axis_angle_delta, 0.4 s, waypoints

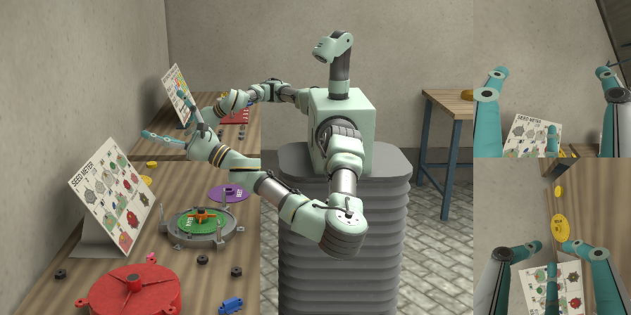R 556 -353 235, 79 -21 -58, -35 61 -71, 38, tips 0 -27 147, 23 14 146, -23 13 146. L 506 337 485, 85 -33 42, -51 -27 82, 142, tips 0 82 147, 71 -41 147, -71 -41 147. Base. Camera 255 1487 844, 6 -93 -37, -100 -5 -3

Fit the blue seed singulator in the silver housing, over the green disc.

right position: 0.0 0.0 0.0; gripper: 3.7; thumb: 0.0 0.0 -0.1; index: 0.0 0.0 0.0; middle: 0.0 0.0 0.0
left position: 5.7 7.7 -7.7; rotation: -0.06 0.62 0.78 31.6
base: 0.0 0.0 0.0
